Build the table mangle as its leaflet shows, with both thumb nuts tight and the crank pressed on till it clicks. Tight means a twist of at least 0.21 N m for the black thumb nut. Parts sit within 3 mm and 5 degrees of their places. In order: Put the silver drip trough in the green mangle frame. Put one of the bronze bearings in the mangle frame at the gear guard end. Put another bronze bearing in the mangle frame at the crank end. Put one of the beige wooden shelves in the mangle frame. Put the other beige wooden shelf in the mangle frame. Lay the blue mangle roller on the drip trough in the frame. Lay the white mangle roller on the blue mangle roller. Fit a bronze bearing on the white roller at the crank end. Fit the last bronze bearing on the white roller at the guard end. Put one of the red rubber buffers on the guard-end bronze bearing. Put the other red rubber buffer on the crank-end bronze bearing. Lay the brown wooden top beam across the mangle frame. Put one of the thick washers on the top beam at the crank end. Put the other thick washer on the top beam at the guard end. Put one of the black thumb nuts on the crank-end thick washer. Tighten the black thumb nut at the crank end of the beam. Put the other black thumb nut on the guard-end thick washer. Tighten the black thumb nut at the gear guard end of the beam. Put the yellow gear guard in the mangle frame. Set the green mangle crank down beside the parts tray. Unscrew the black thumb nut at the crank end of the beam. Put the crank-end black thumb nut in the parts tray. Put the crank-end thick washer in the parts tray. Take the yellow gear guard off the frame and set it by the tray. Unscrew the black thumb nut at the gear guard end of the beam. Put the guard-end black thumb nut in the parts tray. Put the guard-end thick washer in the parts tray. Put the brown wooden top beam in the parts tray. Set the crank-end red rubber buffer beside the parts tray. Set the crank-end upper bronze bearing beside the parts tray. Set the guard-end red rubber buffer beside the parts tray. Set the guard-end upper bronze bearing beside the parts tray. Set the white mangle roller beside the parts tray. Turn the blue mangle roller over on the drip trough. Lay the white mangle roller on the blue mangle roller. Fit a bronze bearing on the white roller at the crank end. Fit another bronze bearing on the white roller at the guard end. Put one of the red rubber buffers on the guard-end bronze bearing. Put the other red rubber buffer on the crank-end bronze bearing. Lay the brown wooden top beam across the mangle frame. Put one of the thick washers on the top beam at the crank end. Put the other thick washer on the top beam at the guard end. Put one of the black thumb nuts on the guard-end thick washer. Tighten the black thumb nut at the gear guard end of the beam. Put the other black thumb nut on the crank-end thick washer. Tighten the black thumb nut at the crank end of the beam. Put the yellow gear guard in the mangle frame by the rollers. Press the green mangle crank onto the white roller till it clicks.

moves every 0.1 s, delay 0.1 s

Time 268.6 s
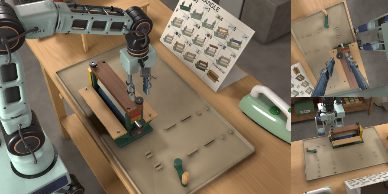C548 R491713447500600500413500450041e418617405

hold
hold
R500502500
R500508500
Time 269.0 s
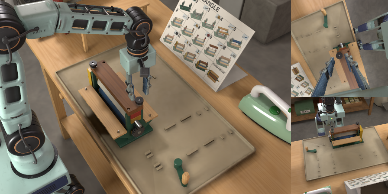C548 R491714447500600500413500450041e418617406

R501514500
R501516500
R500514499
R500510500
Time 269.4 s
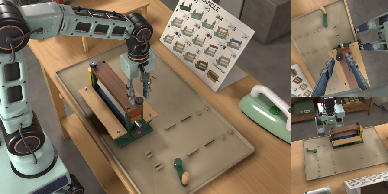C548 R491720447499600500413499450041e420617407

R500506500
R500503500
R500502500
hold
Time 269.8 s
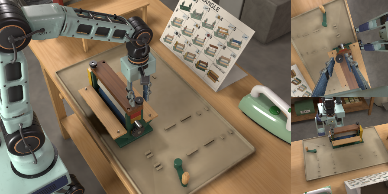C548 R491722447499600500413500450041e421617407

R500500500
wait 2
R500500500500500500476
R500500500500498500500
R500500500500490500500
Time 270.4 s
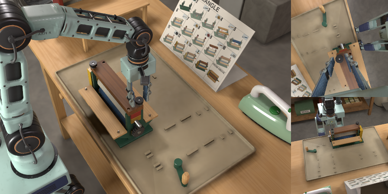C548 R491722447499600500415500447030e421617407

R500500500500481500500
R500500500500477500500
R500500501500475500500
R500499500500464500500
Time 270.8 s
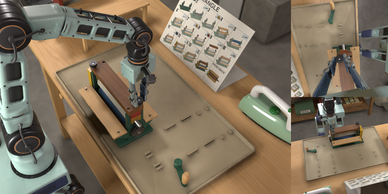C548 R491722447499600500434500425027e421617407

R500499500500452499500
R500499500500447499500
R500499501500445500500
R501499501500445500500
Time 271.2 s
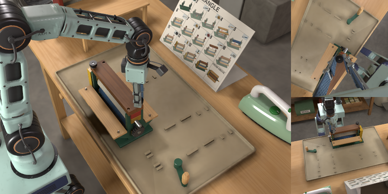C548 R491722446499600500514500401027e421617407

R501499501500446499500
R501499501500446499500
R500499501500445499500
R500499502500445499500
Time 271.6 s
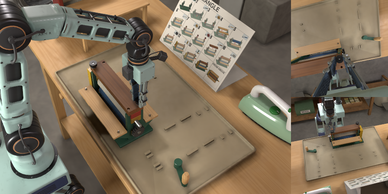C548 R491722446499600500575501434027e421617407

R500499502500446499500
R500499502500446499500
R500499502500445499500
R500499502500445499500
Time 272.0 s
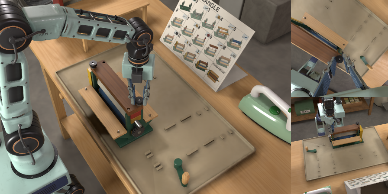C548 R492722446499600500599501510027e421617407

R499499502500446499500
R499499502500446499500
R499499502500446499500
R499499502500445499500
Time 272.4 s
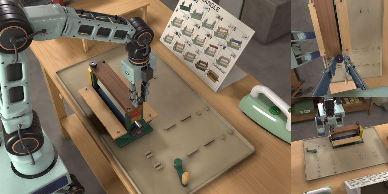C548 R492722446499600500553501585027e421617407

R498499502500445499500
R498499501501445499500
R498499501501449500500
R498499501500468500500
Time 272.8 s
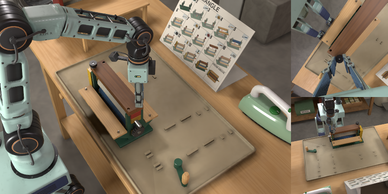C548 R492722446499600500486500599027e421617406

R498499501500488500500
hold
hold
R499500500500500500500
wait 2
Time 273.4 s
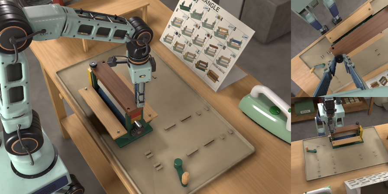C548 R492722447500600500475500597027e421617406

hold
R500500500
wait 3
R500500500500501500514
R499500500500506500508
R499499500501515500500
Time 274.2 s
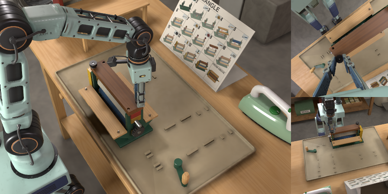C548 R492722447500600500477500597033e421617406

R499499500501530500500
R500500500500544500500
R500500501500551500500
R500500500500553500500
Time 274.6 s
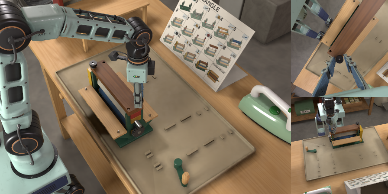C548 R491721447500600500527500596035e421617406

R500500500500553501500
R500500500500553501500
R500500500500552500500
R499500500500553500500
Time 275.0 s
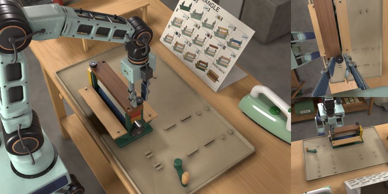C548 R492721447499600500587501549035e421617407

R500500500500553500500
R501500500500553500500
R500500500501553500500
R500500500501553500500
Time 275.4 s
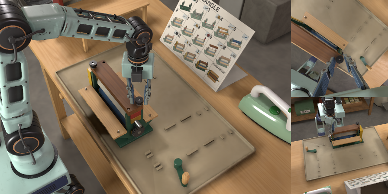C548 R492721447500600500596500472035e421617407

R500500500500552500500
R500500500500552501500
R500500500500553501500
R500500500500553500500
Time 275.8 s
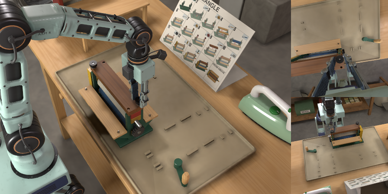C548 R491721447499600500548500412035e421617407

R500500500500552500500
R500500500501553500500
R500500500501552500500
R500500500500552500500
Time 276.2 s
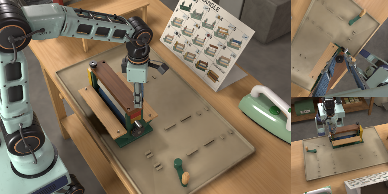C548 R492721447499600500471500404035e421617407

R500499500500552500500
R500500500500553500500
R500500500500552500500
R500500500500553500500
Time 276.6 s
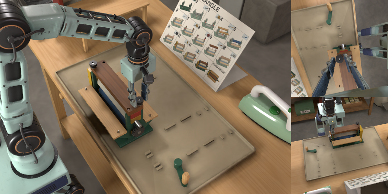C548 R491721447500600500412500453035e420617407

R500500500501553500500
R500500500501548500487
R500500500500531500500
R500500500500507500500
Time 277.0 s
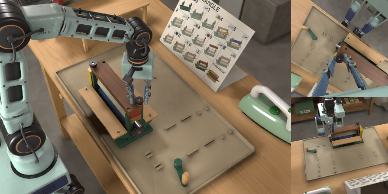C548 R492721447500600500403500524030e420617407

R499500500500479500500
R499500500500458500500
R500500500500448500492
R500500500500446500500
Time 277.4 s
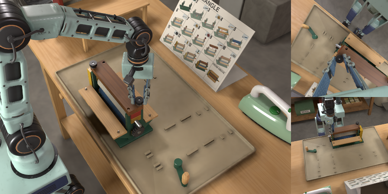C548 R491721447500600500403500476028e420617407

R500500500499446500500
R500500500499445500500
R500500500500445500500
R500500500500447500500
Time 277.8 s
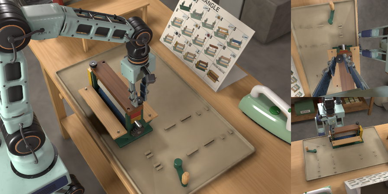C548 R491721447499600500451500413028e421617407

R500500501500447500500
R500500501500446499500
R500500501500445499500
R500500501500446500500
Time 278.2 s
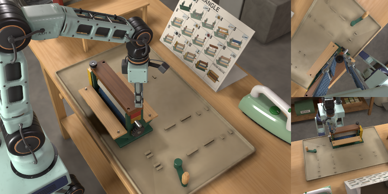C548 R491721446500600500528500404028e420617407

R500500501500447500500
R500500501500446500500
R500500501500446499500
R500500501500446499500
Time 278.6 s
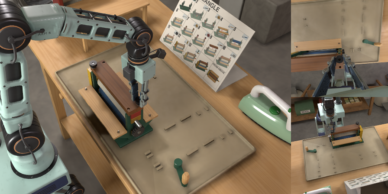C548 R491721446499600500589501454028e421617407

R500500501500446500500
R500500502500447500500
R500500502500446499500
R499500502500446499500
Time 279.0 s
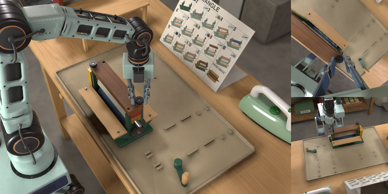C548 R492721446499600500595501532028e421617407

R499499501500446499500
R499499501500446500500
R499499501500446500500
R499499501500446500500
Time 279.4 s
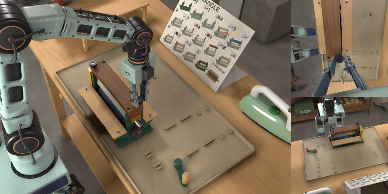C548 R492721446499600500543500590028e421617407

R499499501500446500500
R499499501500449500500
R499500501500468500500
hold
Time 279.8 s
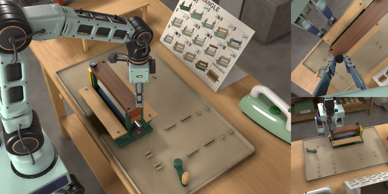C548 R492721446499600500477500597028e421617407

hold
R499500501500500500500
hold
R499500501500501500515
R499500501500506500506
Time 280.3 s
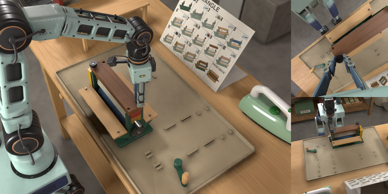C548 R492721446499600500476500597029e421617407

R499499501500514500500
R500499499500530500500
R500500499500545500500
R500501500500551500500
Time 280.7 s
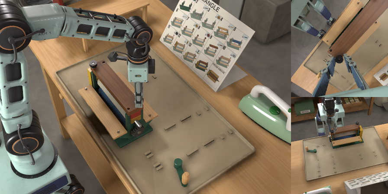C548 R491721447499600500527500596035e421617407

R500500500500552500500
R500500500500553500500
R500500500500553500500
R500500500501553500500
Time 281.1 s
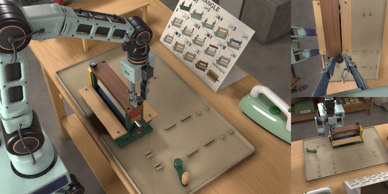C548 R491721447500600500587500549035e421617407

R500500500501553500500
R500500500500553500500
R500500500500552501500
R500500500500552501500
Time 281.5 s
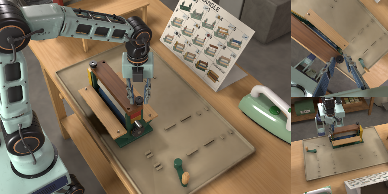C548 R491721447500600500598500482035e421617407

R500500500500553500500
R500500501500553500500
R500500500501552500500
R500500500501552500500
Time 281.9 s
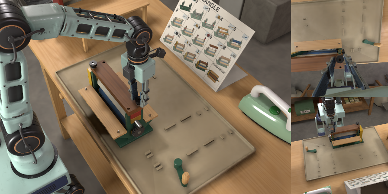C548 R491721447500600500556500417035e420617407

R500500500500553500500
R500500500500553501500
R500500500500552501500
R500500500500552500500
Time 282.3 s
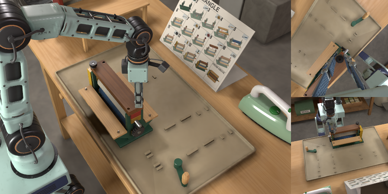C548 R491721447499600500481500402035e421617407

R500500500500553500500
R500500500500553500500
R500500500500553500500
R500500500500552500500
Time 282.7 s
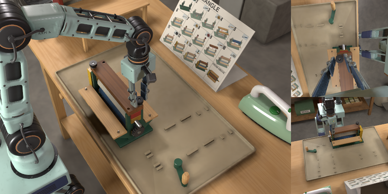C548 R491721447499600500416499445035e421617407

R500500500501552500500
R500500500501552500500
R500500500500548500487
R500500500500531500500
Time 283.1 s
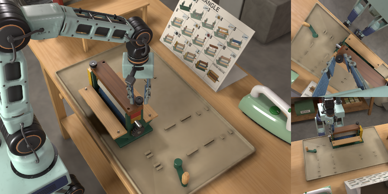C548 R491721447499600500403499523032e420617407

R500500500500507500500
R499500500500479500500
R499500500500458500500
R499499500500448500493
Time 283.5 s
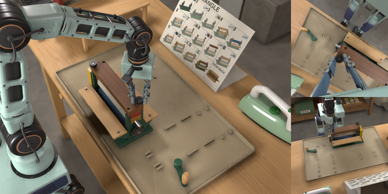C548 R492721447500600500400500496028e420617407

R500499500499446500504
R500499500499447500500
R500499500500446500500
R500499500500446500500
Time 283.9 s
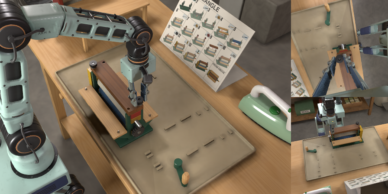C548 R491721447499600500434499425028e420617407

R500499500500446500500
R500499500500446499500
R501499500500446499500
R501499501500446500500
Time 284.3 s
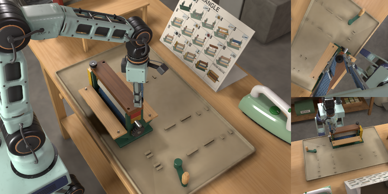C548 R491721446500600500509500400028e420617407

R501499501500447500500
R501499501500446500500
R500499501500446499500
R500499501500446499500
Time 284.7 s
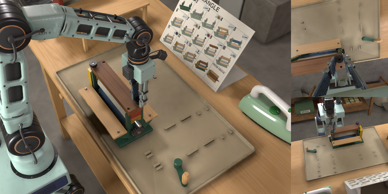C548 R491721446499600500583500445028e421617407

R500499502500446499500
R500499502500446500500
R500499502500446500500
R500499502500446500500
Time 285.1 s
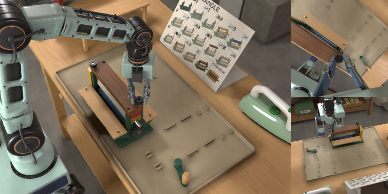C548 R492721446499600500599501513028e421617407

R499499502500446499500
R499499502500446499500
R499499502500446500500
R499499502500447500500
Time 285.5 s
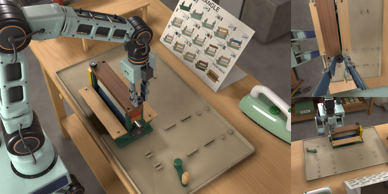C548 R492721446500600499551501586028e421617407

R499499501501446500500
R499499501501446500500
R499499501500450500500
R498499501500469500500
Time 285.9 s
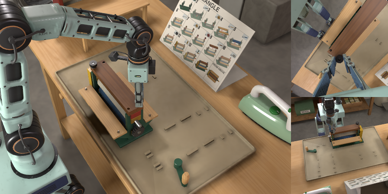C548 R492721446500600500486500599028e421617407

R499499501500488500500
hold
hold
R499499501500506500514
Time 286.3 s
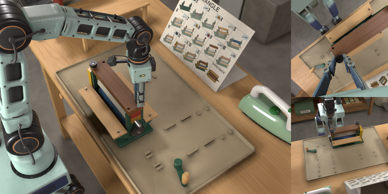C548 R492721447500600500476500597028e421617407

R499499501500515500507
R499499500500531500500
R499500499500545500500
R500501499501551500500
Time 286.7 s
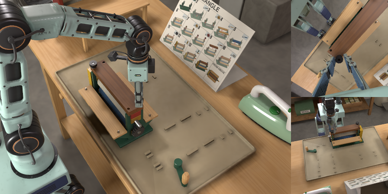C548 R491721447500600500518500598035e421617407

R500500500501552500500
R500500500500553501500
R500500500500553501500
R500500500500552500500
